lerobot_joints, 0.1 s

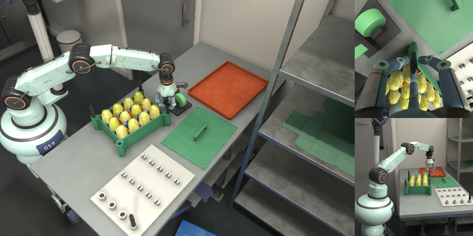R joints -44 51 49 -6 75 120, 471 464 153, 1 0 -100, 28 -96 0, 24, tips 0 -20 146, 17 10 147, -18 10 146. Torso joints 281. Base. Camera 1125 -289 1152, -42 53 -74, 78 62 1
{"j1.pos": -44.4, "j2.pos": 50.6, "j3.pos": 48.6, "j4.pos": -5.7, "j5.pos": 74.8, "j6.pos": 119.6, "grip.pos": 17, "thumb_x.pos": 0.0, "thumb_y.pos": -20.2, "thumb_z.pos": 146.3, "index_x.pos": 17.3, "index_y.pos": 9.9, "index_z.pos": 146.7, "middle_x.pos": -17.9, "middle_y.pos": 10.2, "middle_z.pos": 146.4, "t1.pos": 281.4, "forward.pos": 0.0, "left.pos": 0.0, "turn_left.pos": 0.0}

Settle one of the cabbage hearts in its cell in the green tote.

{"j1.pos": -44.6, "j2.pos": 49.1, "j3.pos": 48.0, "j4.pos": -5.7, "j5.pos": 77.0, "j6.pos": 119.5, "grip.pos": 18, "thumb_x.pos": 0.0, "thumb_y.pos": -20.3, "thumb_z.pos": 146.4, "index_x.pos": 17.5, "index_y.pos": 10.2, "index_z.pos": 146.6, "middle_x.pos": -18.1, "middle_y.pos": 10.1, "middle_z.pos": 146.5, "t1.pos": 281.5, "forward.pos": 0.0, "left.pos": 0.1, "turn_left.pos": 0.0}
